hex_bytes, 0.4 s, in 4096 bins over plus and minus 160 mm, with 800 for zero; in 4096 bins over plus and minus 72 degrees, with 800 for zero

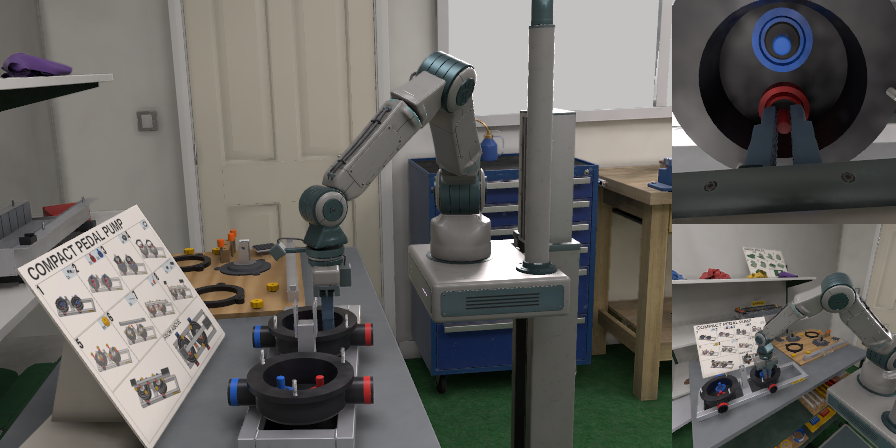R -33 468 1222, 0 100 0, -1 0 100, 11. Base. Camera 1399, -1 22 98, 100 4 0

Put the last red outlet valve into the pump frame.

7F97FA878800800800FFF800800800
